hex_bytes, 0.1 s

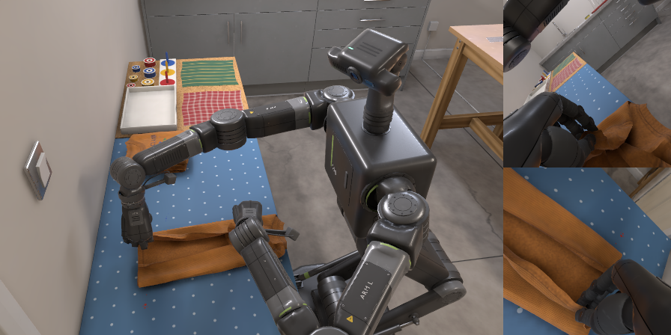R -274 874 690, -7 94 33, 21 34 -92, 0, tips 15 40 125, 21 53 126, 5 53 126, -13 47 121, -28 49 109. L 21 838 706, 0 95 32, 1 32 -95, 0, tips 18 -49 120, 25 -60 126, 4 -54 124, -13 -51 121, -28 -54 110. Base. Camera 1714, 1 66 75, 100 -2 0

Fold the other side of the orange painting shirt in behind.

7FD82881783D7F5805FFF80080080080080080080080080080080080080080080081385D82E813814829FFF800800800800800800800800800800800800800800800800800800
